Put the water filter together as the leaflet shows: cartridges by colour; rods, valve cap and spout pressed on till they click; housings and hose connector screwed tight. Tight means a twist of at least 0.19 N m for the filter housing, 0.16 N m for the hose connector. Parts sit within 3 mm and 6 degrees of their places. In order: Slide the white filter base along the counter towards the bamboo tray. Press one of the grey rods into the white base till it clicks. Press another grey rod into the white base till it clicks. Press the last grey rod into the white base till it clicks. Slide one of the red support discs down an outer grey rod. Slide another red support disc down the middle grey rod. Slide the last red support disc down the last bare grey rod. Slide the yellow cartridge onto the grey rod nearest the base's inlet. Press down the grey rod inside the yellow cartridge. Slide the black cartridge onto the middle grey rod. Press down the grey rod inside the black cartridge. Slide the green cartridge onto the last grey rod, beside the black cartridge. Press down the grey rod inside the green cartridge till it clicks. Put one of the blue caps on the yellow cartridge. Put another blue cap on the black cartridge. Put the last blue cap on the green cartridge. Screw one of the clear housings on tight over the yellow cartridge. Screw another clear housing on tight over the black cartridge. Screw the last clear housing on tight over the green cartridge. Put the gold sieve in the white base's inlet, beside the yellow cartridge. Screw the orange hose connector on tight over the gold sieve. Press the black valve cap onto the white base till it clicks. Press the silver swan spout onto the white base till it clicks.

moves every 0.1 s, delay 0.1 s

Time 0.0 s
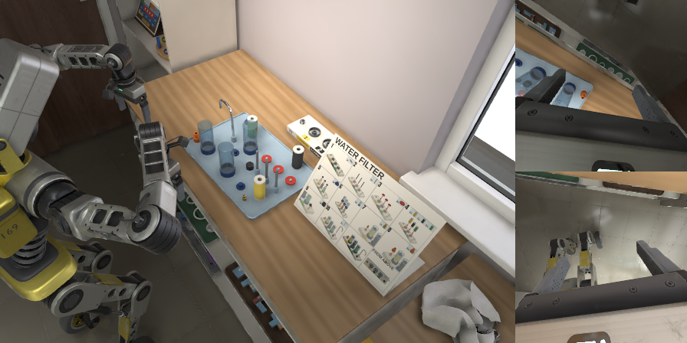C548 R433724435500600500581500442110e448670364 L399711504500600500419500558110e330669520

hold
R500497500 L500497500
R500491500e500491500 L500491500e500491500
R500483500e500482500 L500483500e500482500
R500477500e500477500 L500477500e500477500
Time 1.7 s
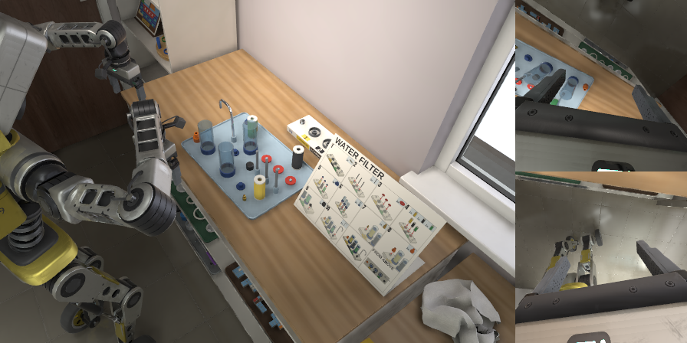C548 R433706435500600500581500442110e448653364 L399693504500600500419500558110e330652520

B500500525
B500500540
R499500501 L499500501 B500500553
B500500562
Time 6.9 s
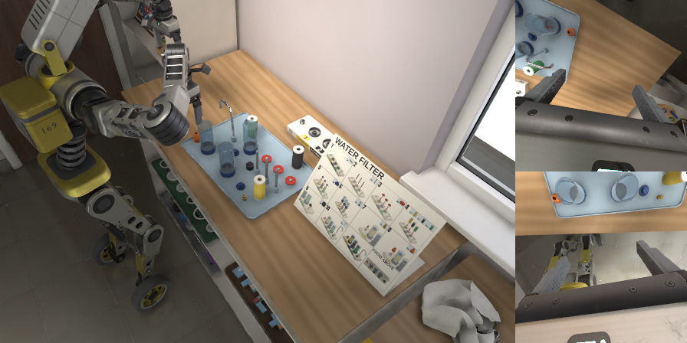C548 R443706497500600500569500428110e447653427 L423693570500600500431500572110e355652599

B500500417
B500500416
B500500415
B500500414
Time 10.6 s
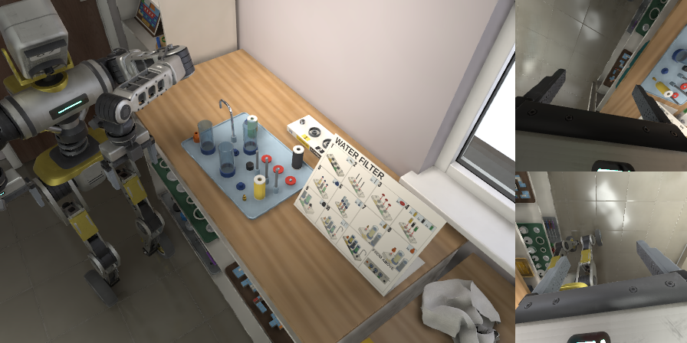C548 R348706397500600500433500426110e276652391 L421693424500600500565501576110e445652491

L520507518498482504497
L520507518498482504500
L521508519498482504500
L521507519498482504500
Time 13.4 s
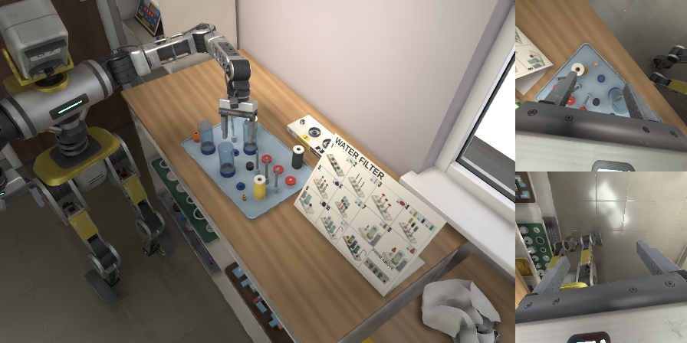C548 R348706397500600500433500426110e276653391 L486715480497592461405509530076e455675564

L521507518498483503500
L513505511499489502500
hold
L500500500
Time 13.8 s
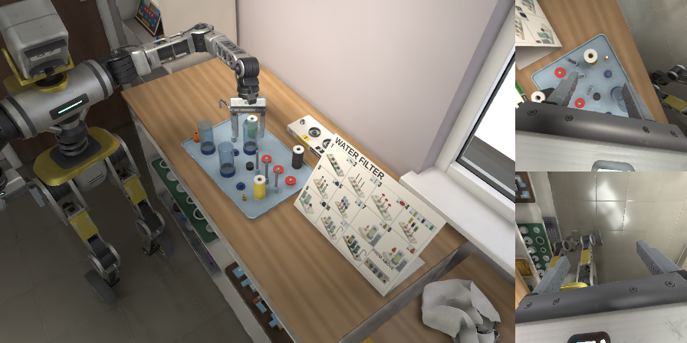C548 R348706397500600500433500426110e276653391 L494718487502591459400505507072e453677569

hold
L502500502500499499500
L509504508499492500500
L518508514498485501497
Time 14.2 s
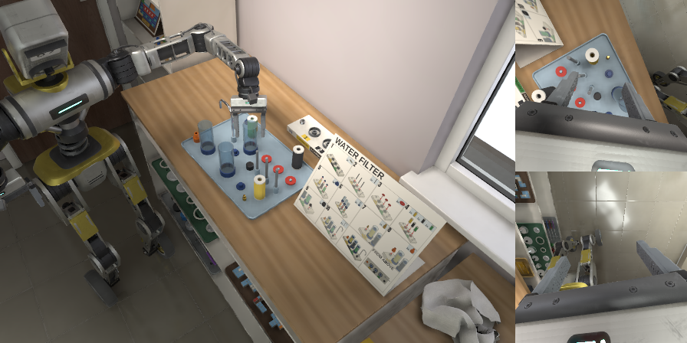C548 R348706397500600500433500426110e276653391 L495718487504591459400506504072e453677569

L522510518498482501500
L523510519497482501500
L522511519497482500500
L522512519498481499500
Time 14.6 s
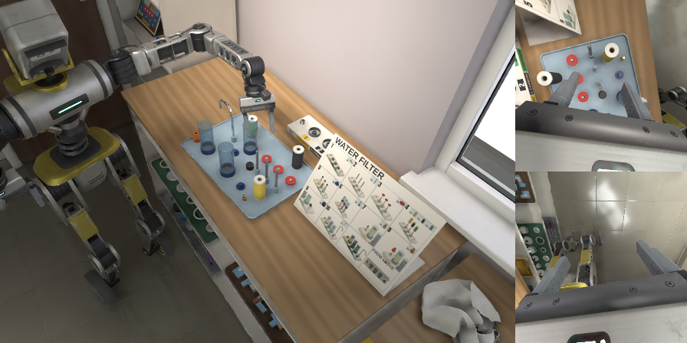C548 R348706397500600500433500426110e276653391 L504723495513590457403503478069e451678572

L522512519498481498500
L523512519498482498500
L522513519498482497500
L522514518498481497500
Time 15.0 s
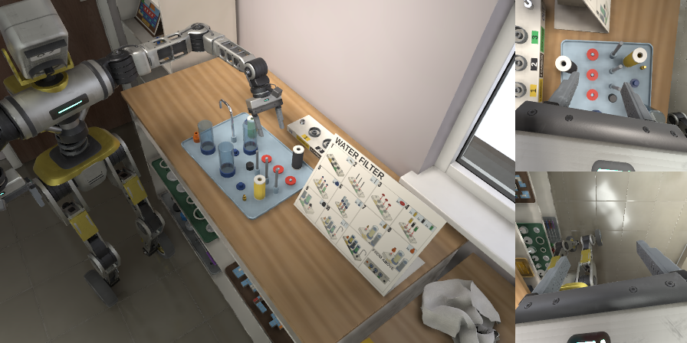C548 R348706397500600500433500426110e276653391 L514728503527588460413505452069e449680576

L522513518498481497500
L522513519498482496500
L521514520498482496500
L521514520499481497500
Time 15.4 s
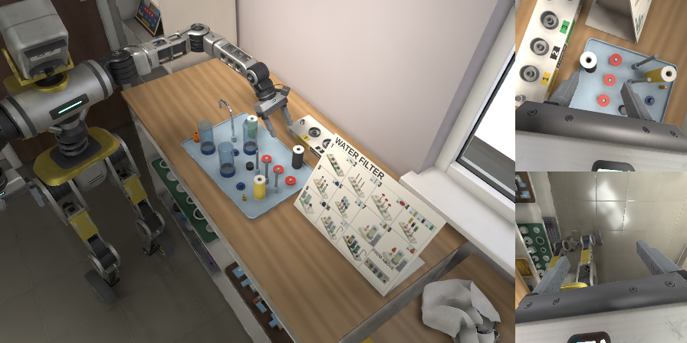C548 R348706397500600500433500426110e276653391 L524734511542585467430507429069e447681577

L522513519499481497500
L521513518498482496500
L521514520498482496500e504499496
L521514520498481496500e505499494
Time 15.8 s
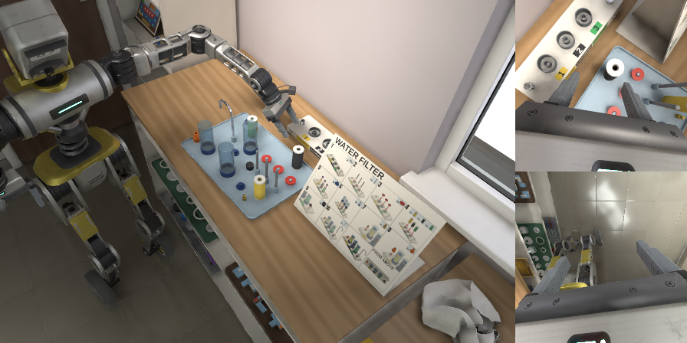C548 R348706397500600500433500426110e276653391 L533740520553582478453508412069e448682576

L521513520498481496500e507501492
L520514520499482497500e507502490
L521513520498482497500e508502488
L520513520498481496500e509503486
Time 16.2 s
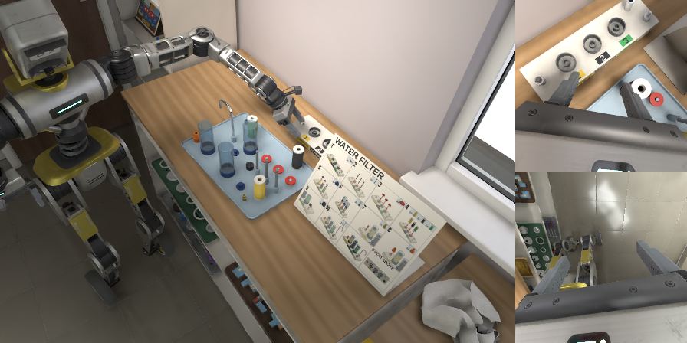C548 R348706397500600500433500426110e276652391 L542746528561579492479507402069e451682572

L520513520499481496500
L520514520499481497500
L520514521498481497500
L519513521498482496500
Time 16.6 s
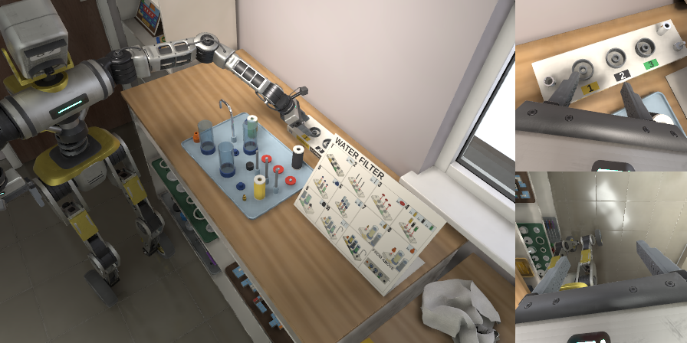C548 R348706397500600500433500426110e276652391 L551752537565575509508504400069e455684565

L518513520498482496500
L517512518499483497500
L513509513499487498500
L508506509499492498500
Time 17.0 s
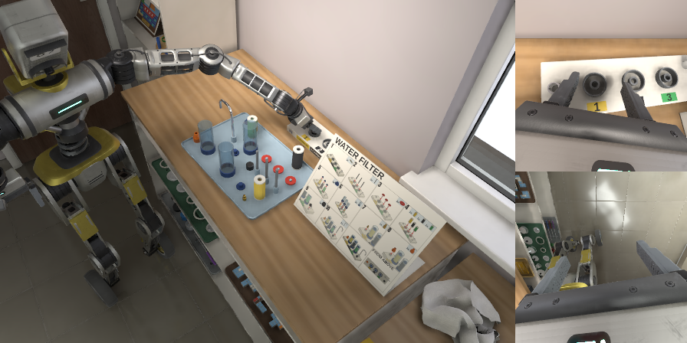C548 R348706397500600500433500426110e276652391 L559758545565573524533501406069e459689554

L504503505500496499500
hold
hold
hold
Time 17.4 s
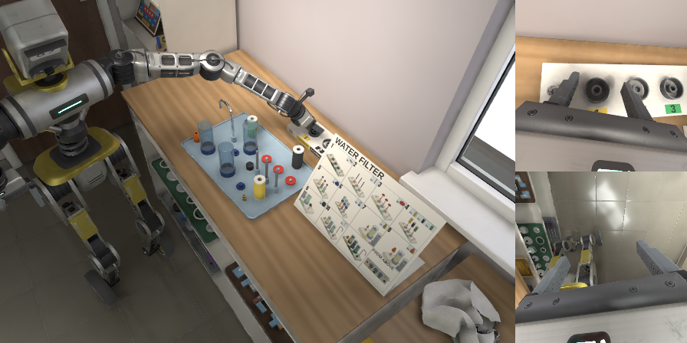C548 R348706397500600500433500426110e276652391 L560759547564572527538500408069e461692549

L499509500
L498517501
L498520500
L499516501
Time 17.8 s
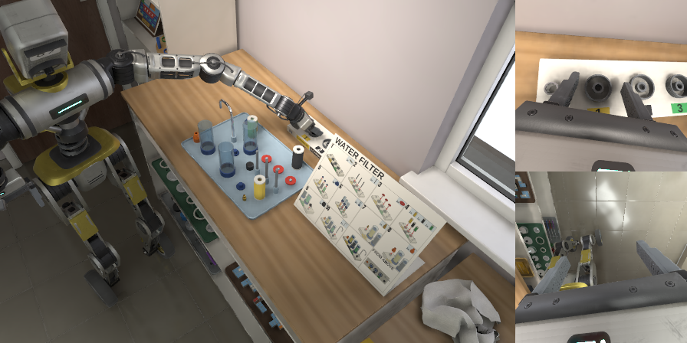C548 R348706397500600500433500426110e276652391 L560764547564572527538500408069e460694548

L499511500
L500505500
L500502500
hold
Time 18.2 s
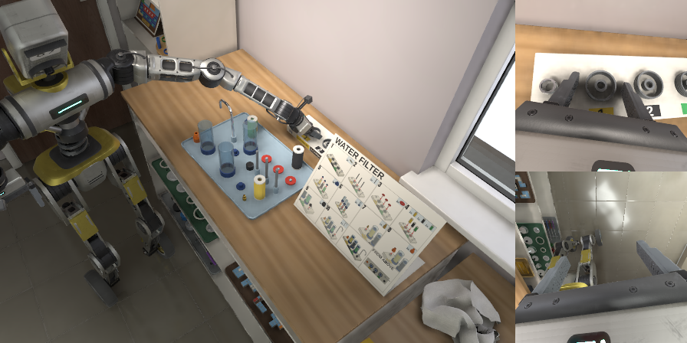C548 R348706397500600500433500426110e276652391 L560768548564572527538500408069e460697546

hold
L500500500500500500461
hold
hold
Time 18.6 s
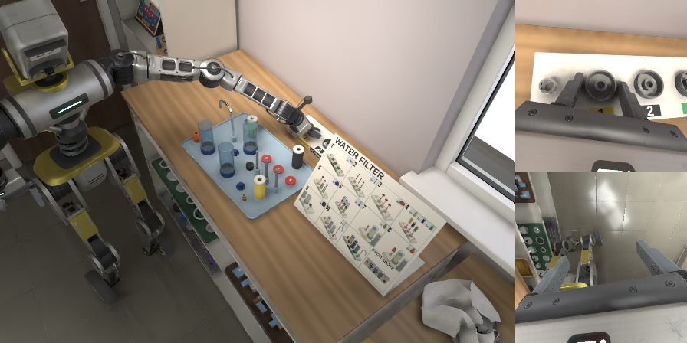C548 R348706397500600500433500426110e276652391 L560768547564572527538500408047e460697545

hold
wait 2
L492500508499500501500
L485500517499500502500
L478500524499499503500
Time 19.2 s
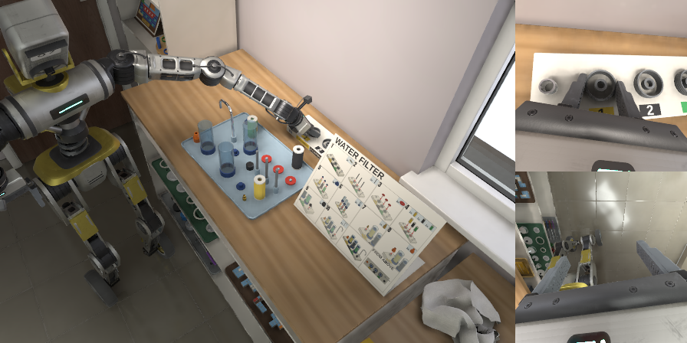C548 R349706397500600500432500426110e276652391 L559768548564572525537499407047e460697547

L473500531500498504500
L471500537501497504500
L472500539501496504500
R499499501 L473500540501496504500
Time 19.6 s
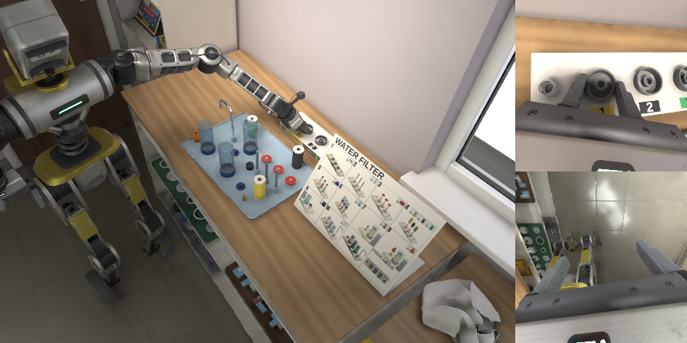C548 R348706397500600500432500426110e276652391 L551768553562575522535498406047e457692560

L474499540501496504500
R499499502 L473499540501496504500
R498499502 L474500537501496504500
L475500536501495504500
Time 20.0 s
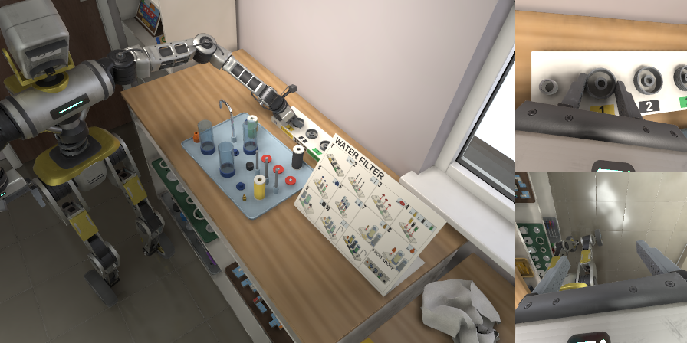C548 R349706397500600500433500426110e276652391 L543768563560578520535498406047e451688571

R498500501 L474499537502496504500
L473500538502496505500
L473500538502496504500
L473500538501496504500
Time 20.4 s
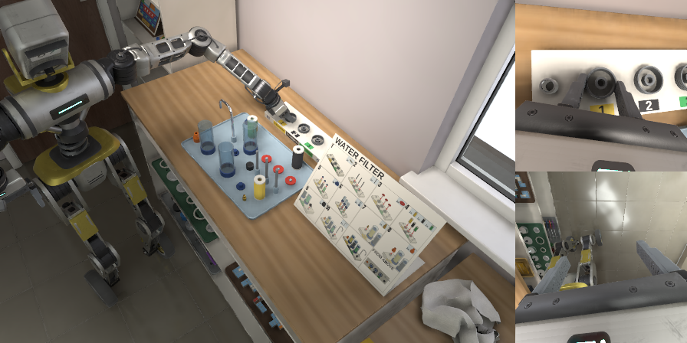C548 R348706397500600500433500426110e276652391 L535768571557580519535498407047e446686579

L472500538502496505500
L472500538502496504500
L472500539502496504500e479494518
Re500502500 L471500540502496505500e479496518
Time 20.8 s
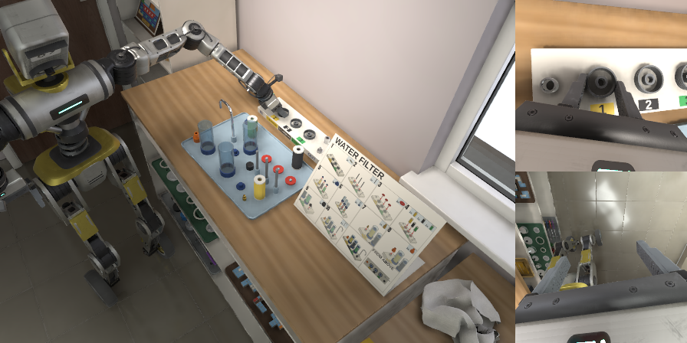C548 R348706397500600500433500426110e276652391 L527768579555582518535497406047e440683585

L472501539501496504500
L471500539502496504500
L471500538502496505500
L471501538501497505500
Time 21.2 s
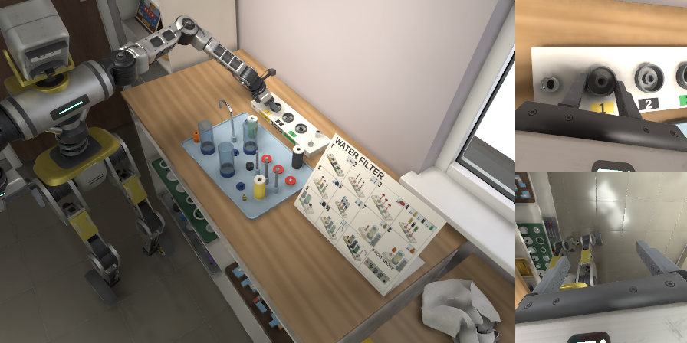C548 R348706397500600500433500426110e276653391 L519768588551584517536497407047e433681591

L470501538502497505500
L468500540503496505500e479495513
L468500541503496505500e476496513
L470501538502496505500
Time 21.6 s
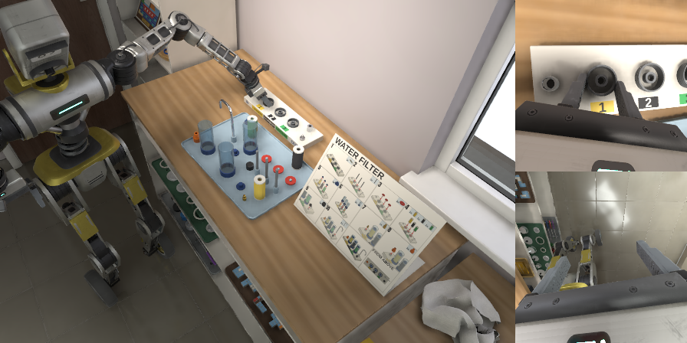C548 R349706397500600500433500426110e276653391 L511768597548586515535497406046e426679595

L472501535502496505500
L469501538502496505500
L467501540
L468500539502496505500
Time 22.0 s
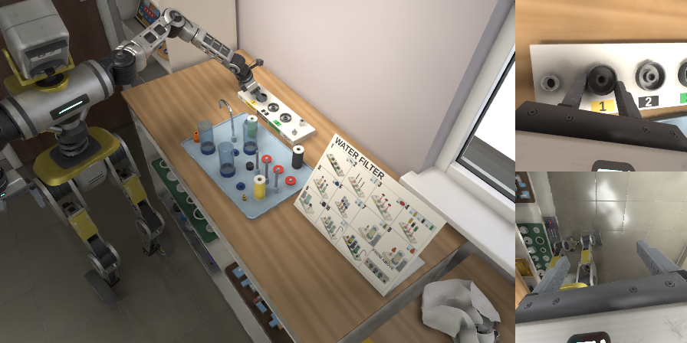C548 R349706397500600500433500426110e276653391 L503768605545588514535497406047e420678598

L470501537502496505500
L472500535502497505500
L473500533
L478501526
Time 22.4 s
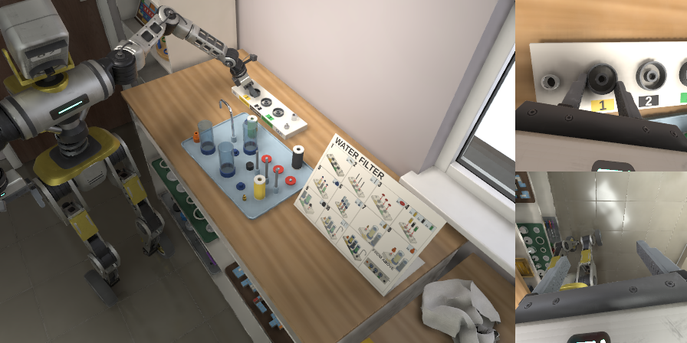C548 R348706397500600500433500426110e276653391 L496768613542590513535497406047e414677601

hold
hold
hold
L495501507e501501500
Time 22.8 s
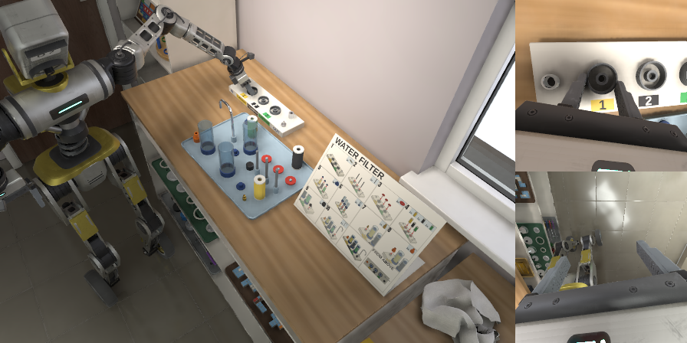C548 R348706397500600500433500426110e276652391 L493768616542590513536497407047e412677601

L499501501502497503515
L500501499
R500500500 L501501499
hold
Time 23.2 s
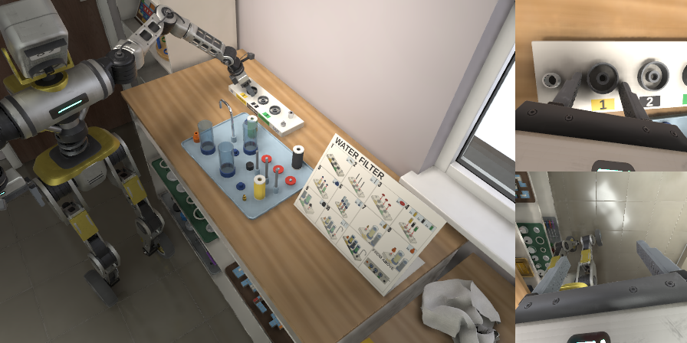C548 R348706397500600500433500426110e276652391 L493768616539591516538500407062e412677601

L501498500
L500489500
L500478500
L499465499
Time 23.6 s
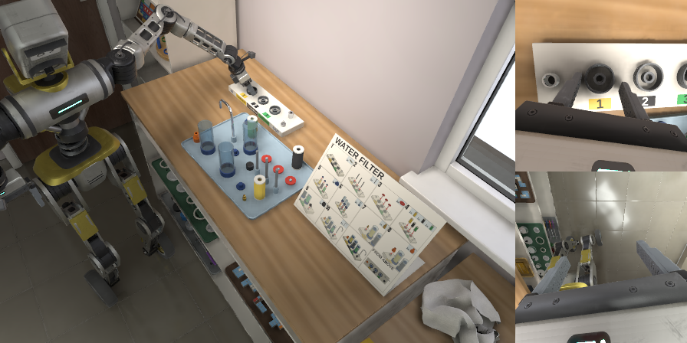C548 R348706397500600500433500426110e276653391 L494765615539591516538500408062e413676601

L499458494500500500495
L501464480e490487501
L503475464499500501494e498491499
L505482453499499502500e505495498
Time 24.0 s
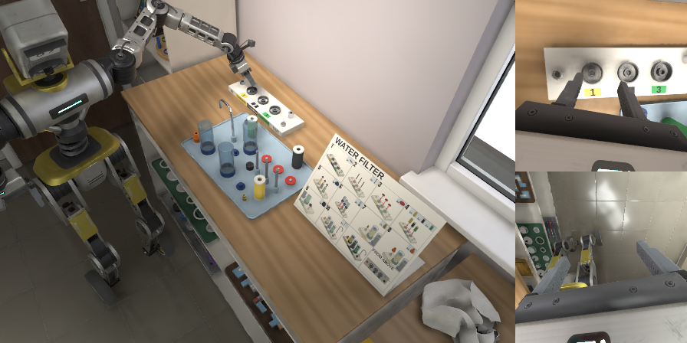C548 R348706397500600500433500426110e276653391 L494750609539591516538500408051e407670602

L505486449499499503495
L504488447
L504488447499500502495
L505487447498500502500
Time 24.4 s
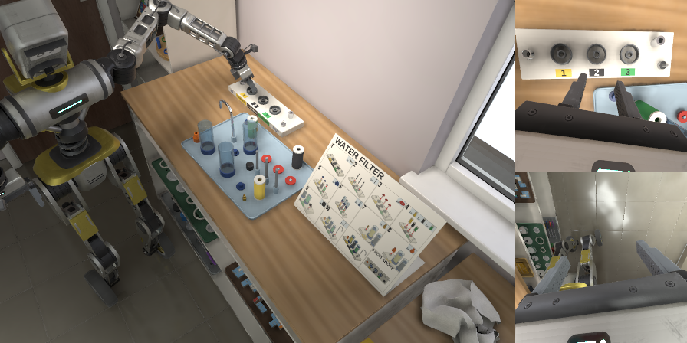C548 R348706397500600500433500426110e276652391 L495743587536592516539500408041e411668601

L504489447498500503495
L504491447
L505492448499499502497e528514489
L505494448499499502500
